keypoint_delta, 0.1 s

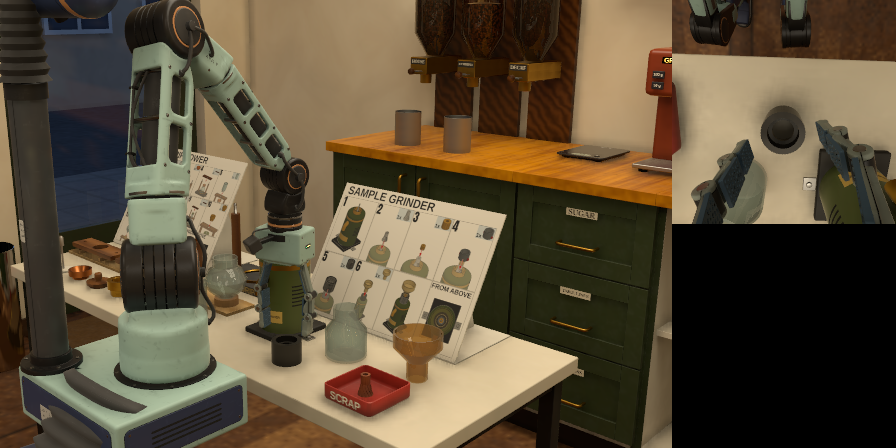R -93 574 1442, -1 100 0, -89 0 45, 78. Base. Camera 656, 0 26 97, 100 0 0

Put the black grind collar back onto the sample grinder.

R500502500500500500500500500 B500500500
